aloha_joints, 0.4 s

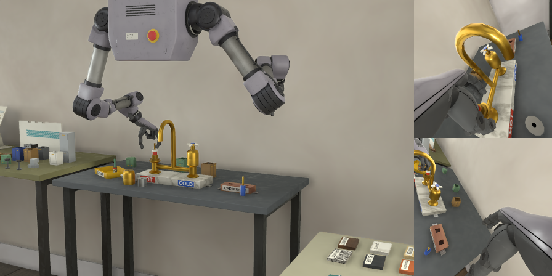R joints -8 38 133 45 -79 -4, 409 -305 358, 0 0 -100, 85 53 0, 96, tips 15 -12 123, 26 105 124, 5 106 125, -16 106 122, -40 102 103. L joints -10 17 109 43 -70 -46, 388 273 176, 0 0 -100, -67 75 0, 54, tips 15 -12 124, 24 -81 125, 5 -81 125, -11 -40 66, -27 -37 59. Torso joints 713. Base. Camera -1669 -1038 561, 89 44 -14, 44 -90 0
[-0.180, 0.300, 1.896, 0.743, -1.229, -0.798, 0.56, 0.015, -0.012, 0.124, 0.024, -0.081, 0.125, 0.005, -0.081, 0.125, -0.011, -0.040, 0.066, -0.027, -0.037, 0.059, -0.134, 0.661, 2.319, 0.791, -1.373, -0.075, 1.00, 0.015, -0.012, 0.123, 0.026, 0.105, 0.124, 0.005, 0.106, 0.125, -0.016, 0.106, 0.122, -0.040, 0.102, 0.103, 0.713, 0.000, 0.000, 0.000]

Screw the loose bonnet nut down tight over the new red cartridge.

[-0.332, 0.264, 1.826, 0.757, -1.050, -0.936, 0.56, 0.015, -0.012, 0.124, 0.024, -0.081, 0.125, 0.005, -0.081, 0.125, -0.011, -0.040, 0.066, -0.027, -0.037, 0.059, -0.132, 0.660, 2.318, 0.789, -1.375, -0.076, 1.00, 0.015, -0.012, 0.123, 0.026, 0.105, 0.124, 0.005, 0.106, 0.125, -0.016, 0.106, 0.122, -0.040, 0.102, 0.103, 0.713, 0.000, 0.000, 0.000]
